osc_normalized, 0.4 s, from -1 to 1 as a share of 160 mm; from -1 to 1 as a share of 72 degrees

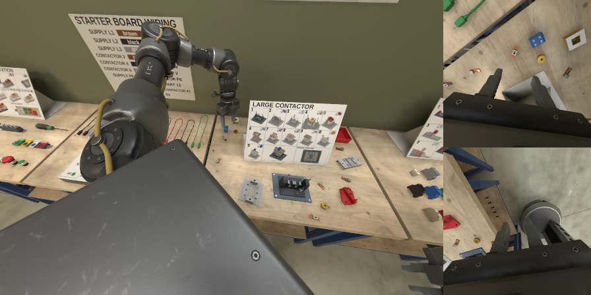R 460 -269 150, 0 0 -100, -81 -59 0, 30. L 492 491 129, -1 -9 -100, 100 -2 0, 58. Base. Head 51 51. Camera 97 60 652, 39 48 -78, 78 -63 0

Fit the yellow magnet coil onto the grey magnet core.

[0.000, 0.000, 0.000, 0.000, 0.000, 0.000, 0.46, 0.457, 0.338, -0.223, -0.027, -0.006, 0.393, -0.05, 0.000, 0.000, 0.000, 0.000, 0.000]
